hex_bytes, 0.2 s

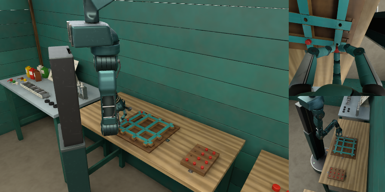R -153 765 1222, 0 100 0, -88 0 -48, 10, tips 0 -13 151, 11 6 151, -12 7 151. Base. Camera 836, 1 43 90, 100 -2 0

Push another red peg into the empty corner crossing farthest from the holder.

80380782E800800800FFF800800800800800800800800800800800800
